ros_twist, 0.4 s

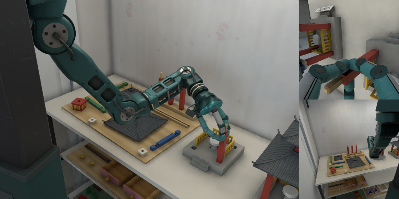R 348 -426 151, -23 -59 -77, 68 47 -56, 9, tips 0 -6 153, 6 3 154, -23 13 151. Base. Camera -465 -523 732, 79 36 -50, 42 -91 2

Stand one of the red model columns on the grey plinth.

twist: {linear: {x: 0.000, y: 0.000, z: -0.030}, angular: {x: -0.01, y: -0.02, z: 0.00}}
gripper: {position: 0.010}
thumb: {thumb_x: 0.000, thumb_y: 0.000, thumb_z: 0.000}
index: {index_x: 0.000, index_y: 0.000, index_z: 0.000}
middle: {middle_x: 0.000, middle_y: 0.000, middle_z: 0.000}
cmd_vel: {linear: {x: 0.000, y: 0.000}, angular: {z: 0.000}}
